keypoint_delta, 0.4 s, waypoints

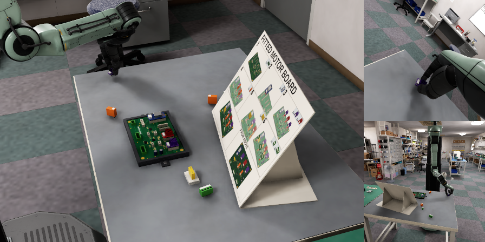R -271 782 1458, 0 100 0, -55 0 84, 3, tips 19 40 149, 21 71 150, 8 53 82, -14 49 73. Base. Camera 819, -2 57 82, 100 4 0

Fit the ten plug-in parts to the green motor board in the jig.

R516443472498501504504501496t500509498i501491498m500500495r500501496
